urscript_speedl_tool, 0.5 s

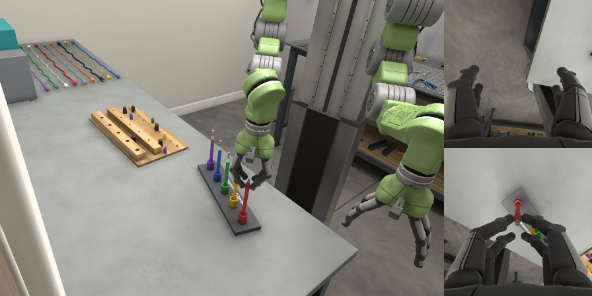R 113 522 663, 0 100 0, -98 0 21, 11, tips 18 -13 146, 18 13 147, -18 13 146, -18 -13 146. L 379 493 469, 0 100 0, -76 0 65, 126, tips 18 74 147, 18 -74 147, -18 -74 147, -18 74 147. Base. Camera 670, 4 54 84, 100 -8 0

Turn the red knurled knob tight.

speedl(in_tool([0.000, 0.000, 0.000, 0.00, 0.00, 0.03]), a=5) # right
rq_move(255) # right
set_thumb([0.000, 0.029, -0.012]) # right
set_index([0.000, -0.038, -0.018]) # right
set_middle([0.000, -0.036, -0.017]) # right
set_ring([0.000, 0.035, -0.017]) # right
speedl(in_tool([0.000, 0.000, 0.000, 0.00, 0.00, 0.00]), a=5) # left
rq_move(0) # left
set_thumb([0.000, 0.000, 0.000]) # left
set_index([0.000, 0.000, 0.000]) # left
set_middle([0.000, 0.000, 0.000]) # left
set_ring([0.000, 0.000, 0.000]) # left
set_base([0.000, 0.000, 0.000])
